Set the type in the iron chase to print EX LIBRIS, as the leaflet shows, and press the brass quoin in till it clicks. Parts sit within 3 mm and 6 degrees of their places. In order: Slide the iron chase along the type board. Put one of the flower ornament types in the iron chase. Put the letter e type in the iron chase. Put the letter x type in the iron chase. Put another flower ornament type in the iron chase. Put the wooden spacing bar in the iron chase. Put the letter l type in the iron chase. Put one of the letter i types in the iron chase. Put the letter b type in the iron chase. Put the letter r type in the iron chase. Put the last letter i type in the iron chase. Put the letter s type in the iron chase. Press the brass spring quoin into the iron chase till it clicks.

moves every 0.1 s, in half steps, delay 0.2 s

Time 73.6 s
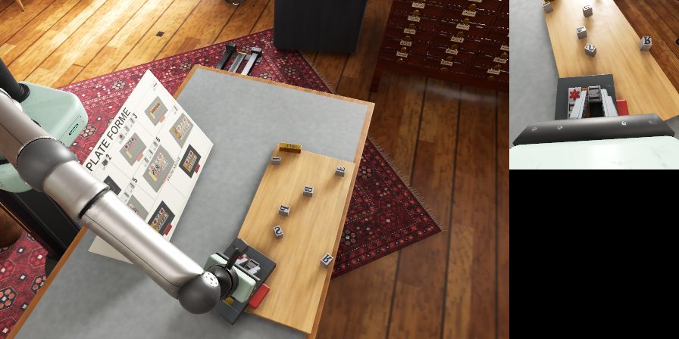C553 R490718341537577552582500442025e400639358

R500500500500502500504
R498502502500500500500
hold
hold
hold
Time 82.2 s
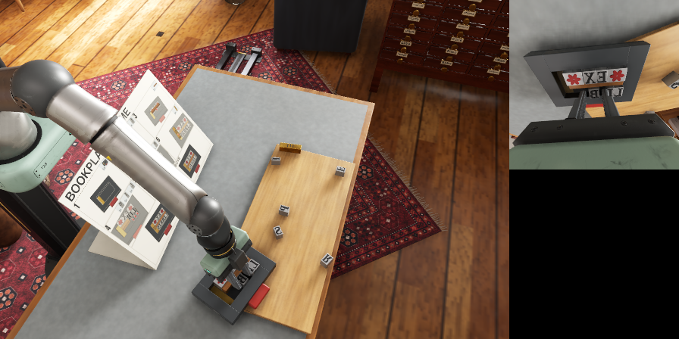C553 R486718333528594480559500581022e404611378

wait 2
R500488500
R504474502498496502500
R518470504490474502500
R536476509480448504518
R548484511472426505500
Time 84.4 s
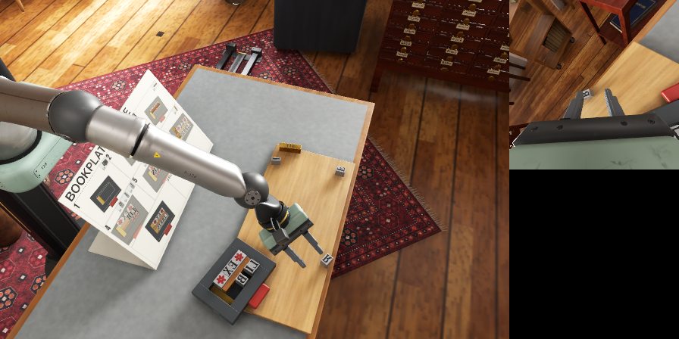C553 R529711343560572467428531438040e413631380

R538514509460458511500
R520516504476476507500
R508510500488488502500
R504506502496496500500
hold
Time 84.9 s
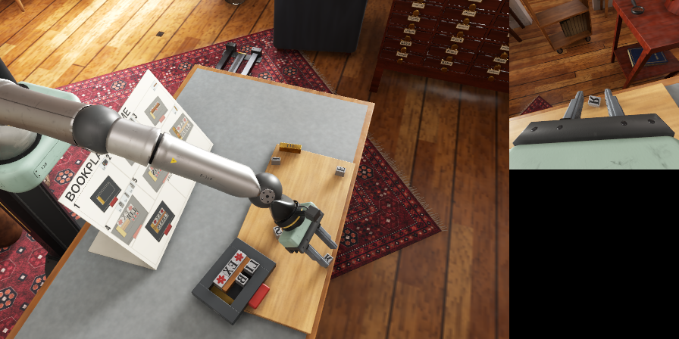C553 R538714346565567465453500412040e416642383

hold
hold
R500510498
R502522498
R502526500
R500520500
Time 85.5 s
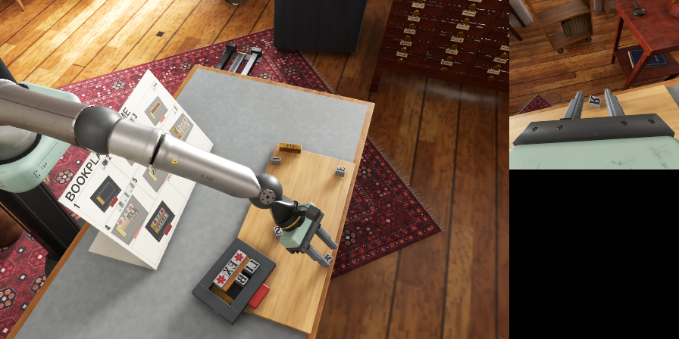C553 R538716345565567465452500412040e417645383

R500510498
R500506500
R500504500
hold
hold
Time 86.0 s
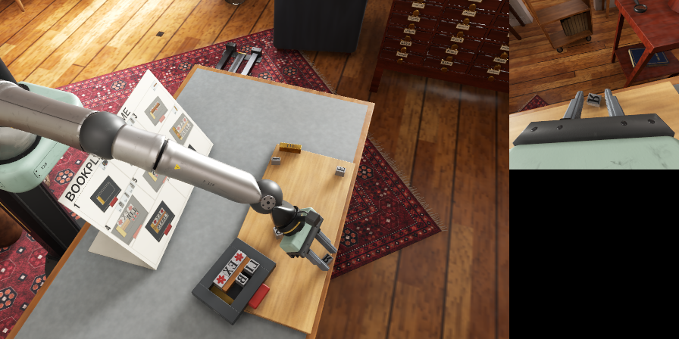C553 R538719345565567465452500412040e417648384

R500498500500500500481
hold
R500500500
hold
hold
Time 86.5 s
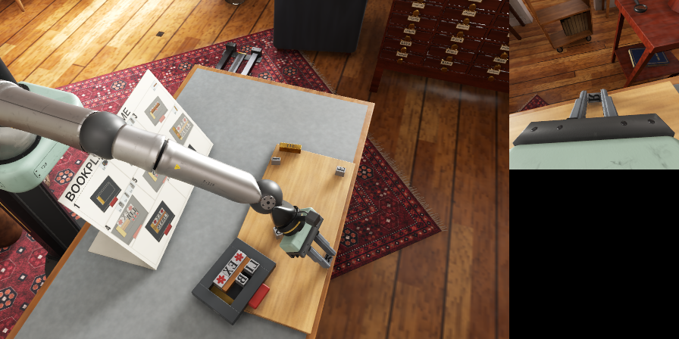C553 R538719345565567465452500412025e417648384

R500500500500500500495
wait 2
R500494500
R498484500
R494466502502510502500
R484456504502520502500
R460458511502534504500e499426526
R432468514504546506500
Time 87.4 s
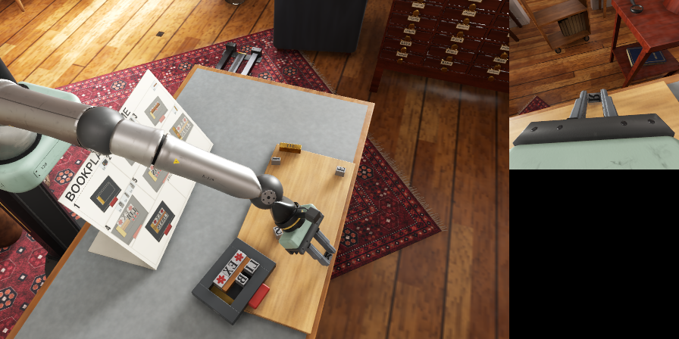C553 R536713345562568461446501416025e417641385

R416486516502552504500
R416504516498552500500
R432524512496546498500
R450536509496538498500
R472540503496526500500
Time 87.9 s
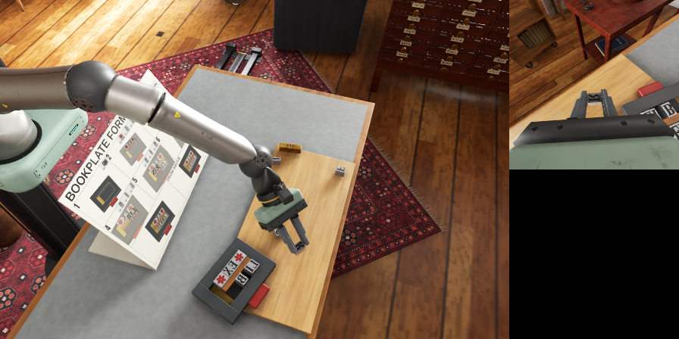C553 R515713349537568437414501450025e417624397

R490534502496512500500
R498522502498504500500
R500514502
hold
hold
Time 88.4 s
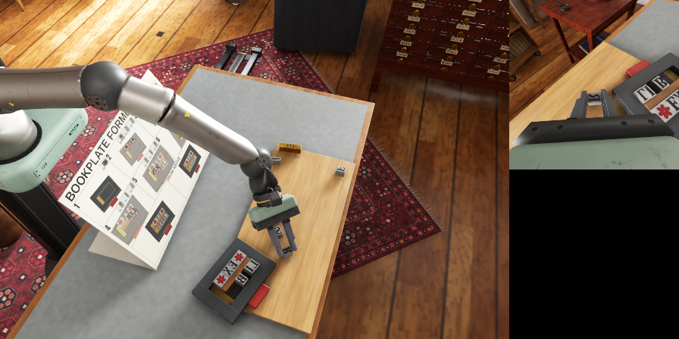C553 R513719350532567433409500458025e420630401

hold
R500500500500500500510
R500500500500500500507
hold
hold
hold
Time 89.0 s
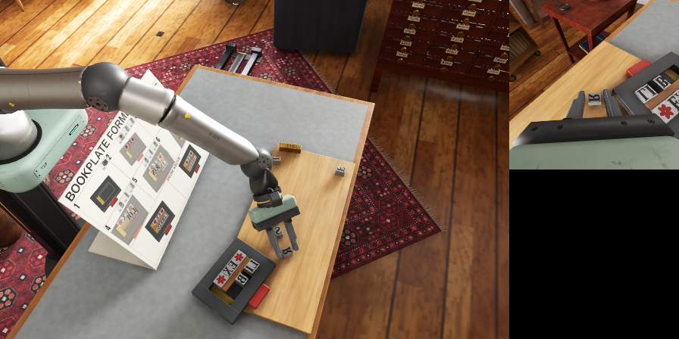C553 R513719350532567433410500457032e420630401

hold
R500484500
R500472500504500502500
R498478500518502508500
R500494498532502515503
R500500496540500519500
R500500498542500519500
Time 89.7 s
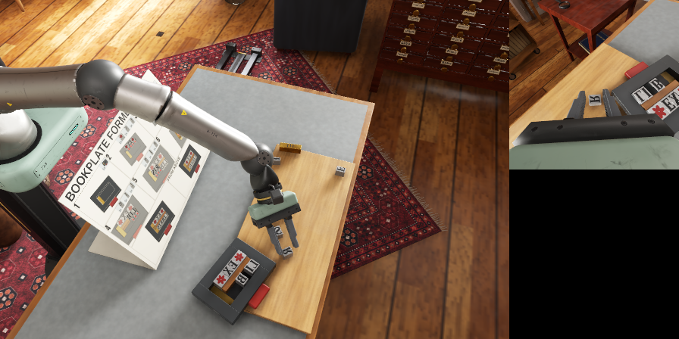C553 R513715350528574439409500458032e418628395

R500504500532500513500
R500508500518498508500
hold
R500502498502500500500
hold
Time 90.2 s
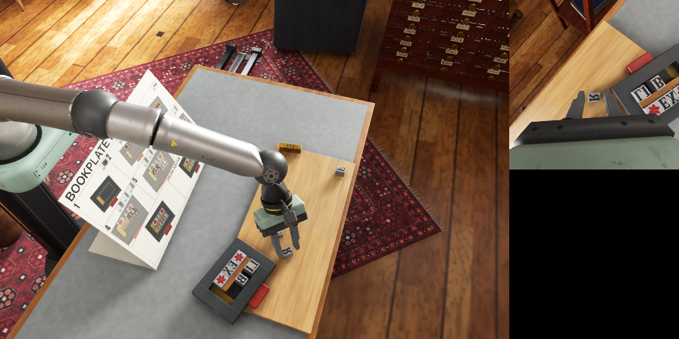C553 R513716350518591462409500458035e417637387

hold
hold
R500510500
R502518500
R502518500
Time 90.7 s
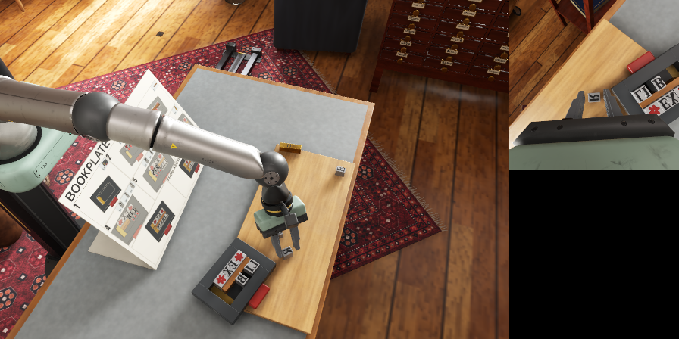C553 R513718350518591462409500458035e417637386

R500510500
R500504500
hold
hold
R500500500500500500485
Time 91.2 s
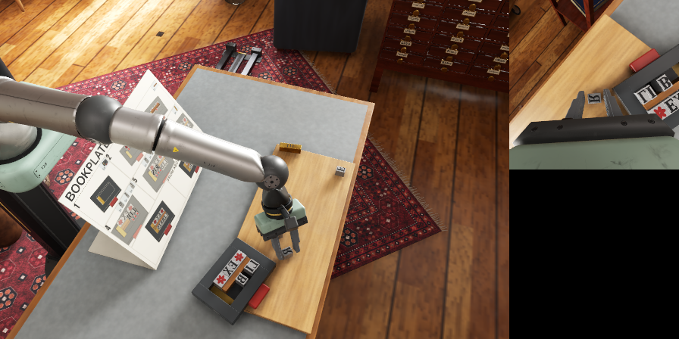C553 R513720350518591462409500458035e417639387

hold
R500500500
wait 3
R500492500
R498482498500504500500
R488464492502516500500
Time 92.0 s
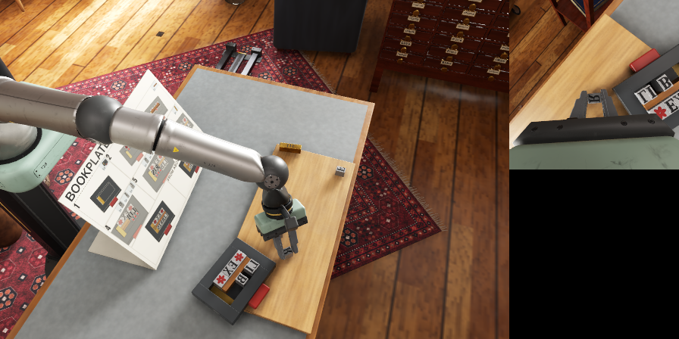C553 R513719350518591462409500458025e417639387

R474454483506532502500
R449456465508554502500
R425468450508572502500
R413480442504582502500
R413490442498584504500
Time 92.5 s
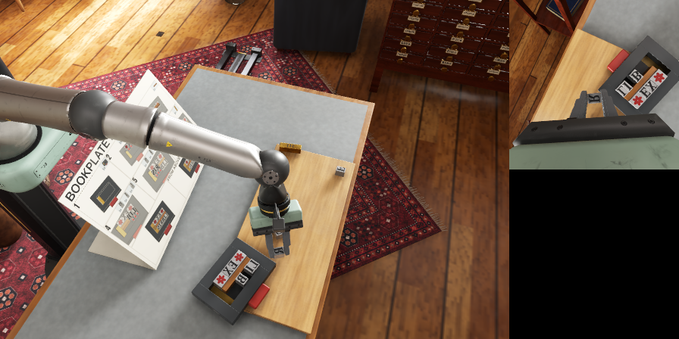C553 R500709341499593463400501504025e415634384

R417500444494576504500
R427506452494562504500
R449512467494542504500
R472518481496524504500
R488514494
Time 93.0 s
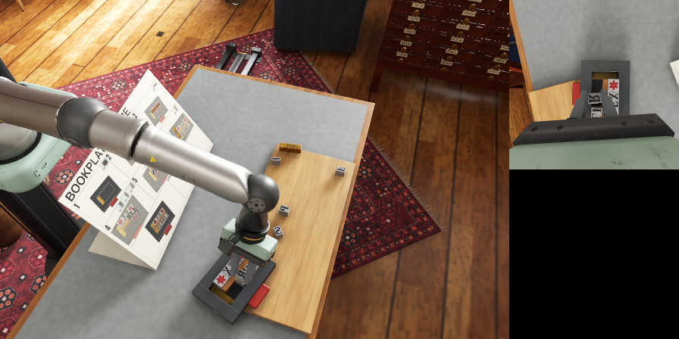C553 R483709329477591466417500555025e413635379

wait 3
R500500500
hold
hold
R502510498
R502518496500500498500
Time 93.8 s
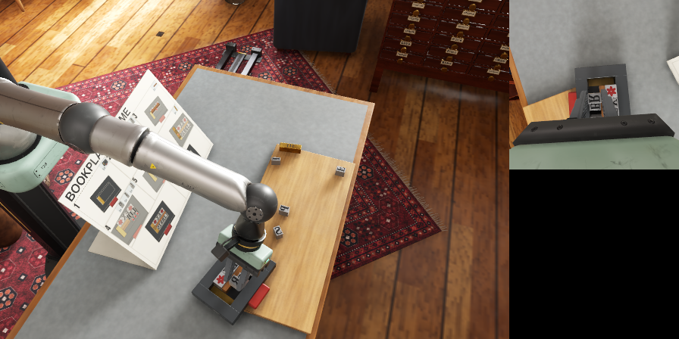C553 R481711328475591466419500558025e413636379

R502516496
R500508498
R498504502
R496502502
R498500502
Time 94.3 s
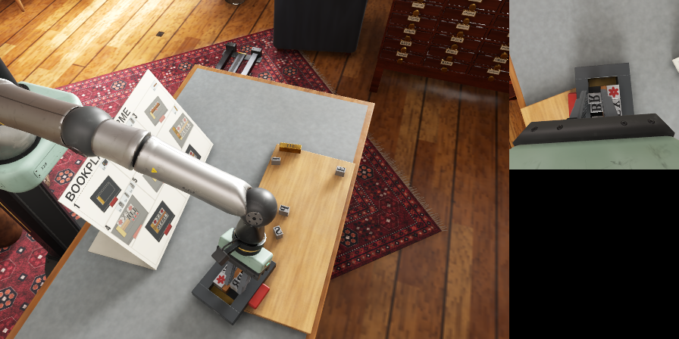C553 R481715328476591466419500558025e413638378

R500506500
R500510500
R500514500
R506510506
R510504512
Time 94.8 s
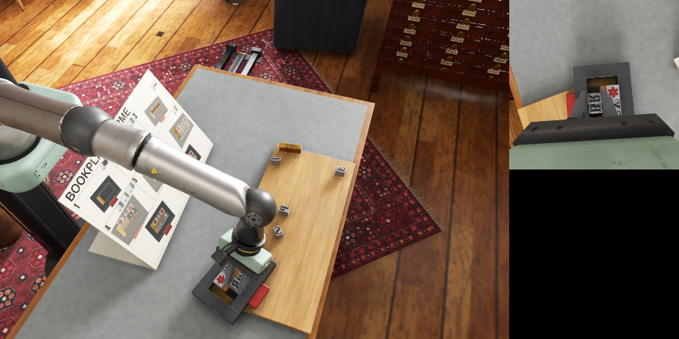C553 R481717328476591466419500558025e414639378

R512500516
R510500514
R506504508
R502506504
hold
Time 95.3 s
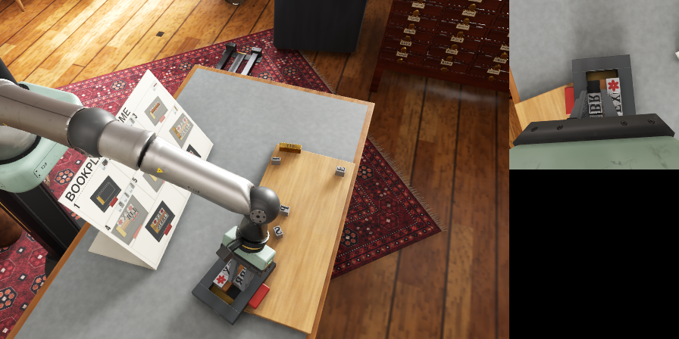C553 R483718331476591466419500558025e415642380

hold
hold
R500500500500500500510
R500500500500500500503
hold
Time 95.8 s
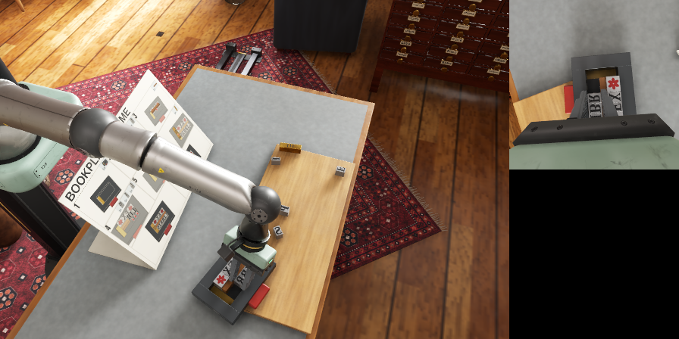C553 R484718331476591466419501558034e415642380

hold
hold
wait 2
R500488500
R502474504
R507470528504496500500
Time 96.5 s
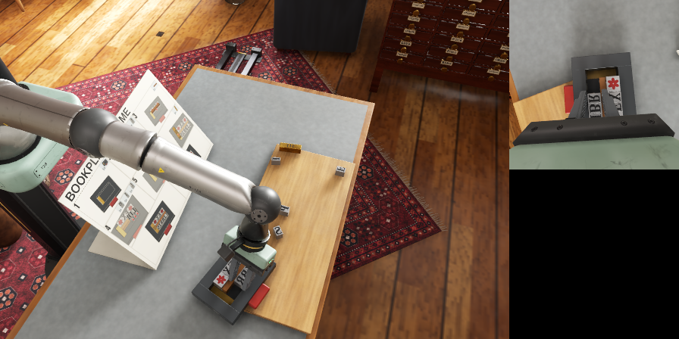C553 R483716331476591466419500558028e415641380

R517476558508492500507e496466510
R522484585510488498500
R526492601514484498500
R527498609516482498500
R529500607516482496500
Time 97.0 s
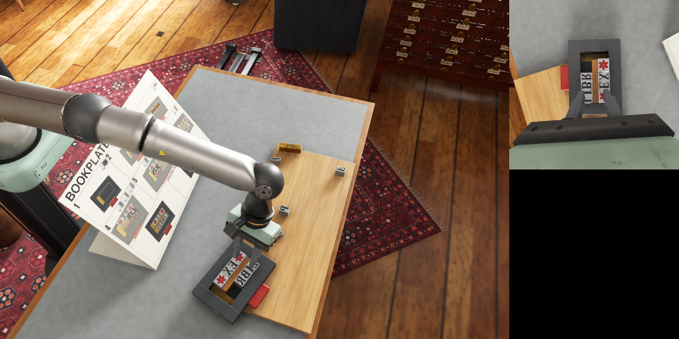C553 R488712348479593471414497551035e415632384

R529500607516482494500
R527500607518480494500
R527500607518478494500
R527500607516478494500
R529500609516480494500
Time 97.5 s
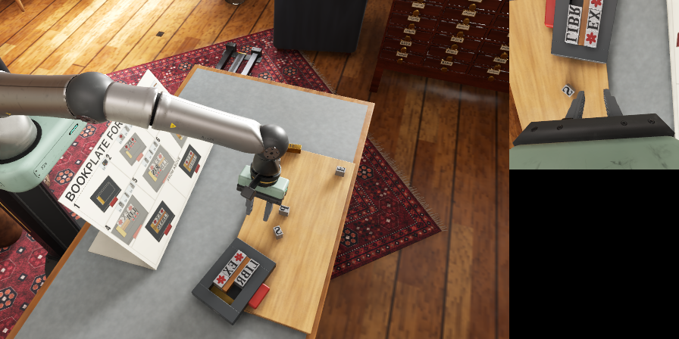C553 R496712378488598483406494533035e417627392

R529500607516480492500
R527500607514480492500
R527502607512482492500
R528506601512484494500
R524510589510486494500e511524532
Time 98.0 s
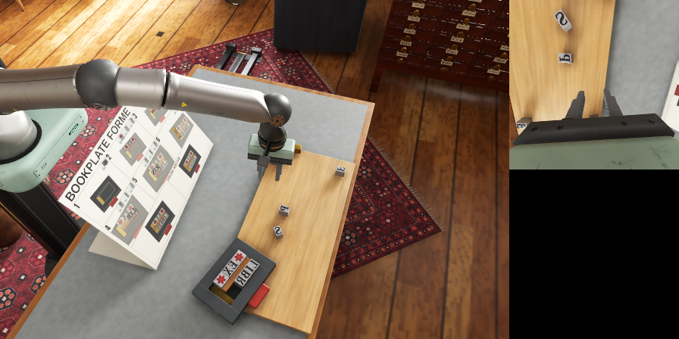C553 R504712407497600495401497514035e419628402

R516516562506490494500e508520520
R509520534
R504514512502498498500
R500506504
hold
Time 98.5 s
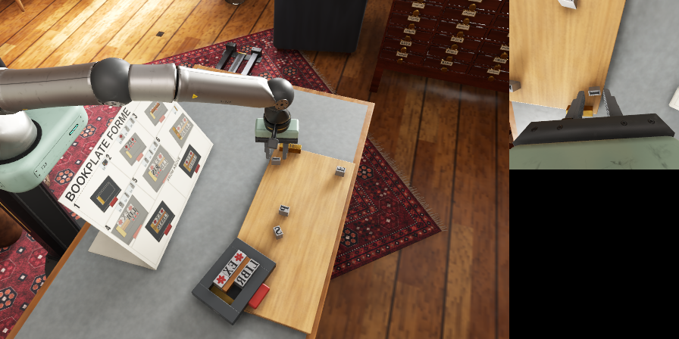C553 R508716422500600500400500506035e422633407

hold
hold
R500510498
R498520496500498502500
R498522498
R500518500500500500500
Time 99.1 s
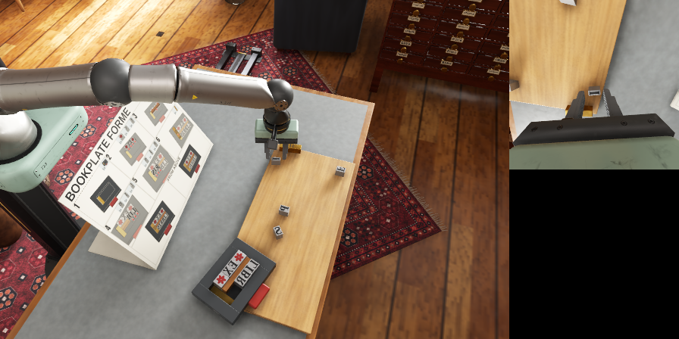C553 R507717422500600500400500506035e422634407

R500512500
hold
hold
R500500500500500500485
hold
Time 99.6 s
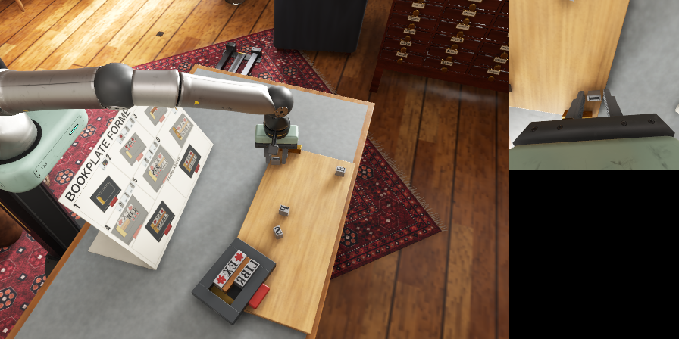C553 R507721422500600500400500505035e422636407

hold
hold
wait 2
R500478500
R498456496
R493452472500504500500
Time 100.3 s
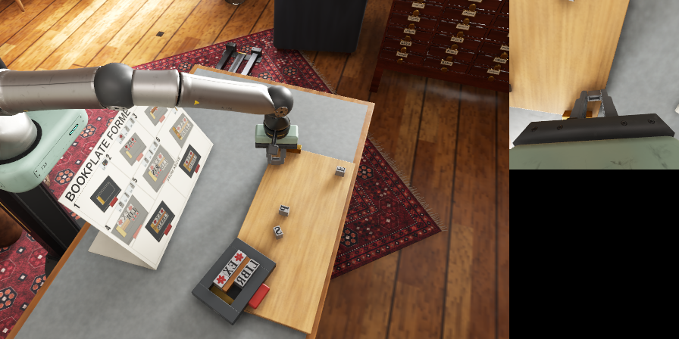C553 R507717422500600500400500505025e422635407

R485462446500508500500
R478474421500512500500
R474484407500516500500
R474494401500518500500
R474496401500518500500
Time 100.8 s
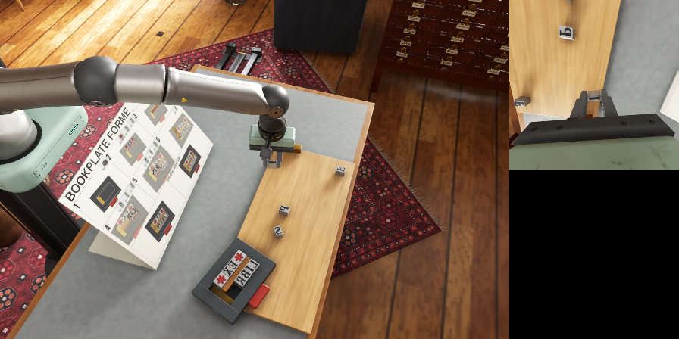C553 R503710406500600500401500514025e417624397

R472496401500518502500
R472496401500518500500
R472498401500518500500e473494445
R472498401500518500500
R474498399500520500500
